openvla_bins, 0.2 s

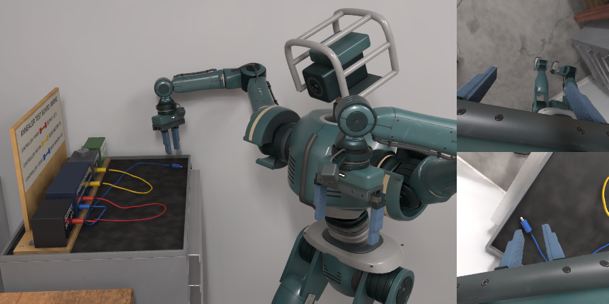R -191 -15 1795, 11 96 27, -61 28 -74, 31. L 215 134 962, 0 94 35, -65 -26 71, 110. Base. Camera 696, -1 -94 -35

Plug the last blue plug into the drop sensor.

133 138 141 127 95 116 71 128 128 128 128 128 128 255 128 128 128
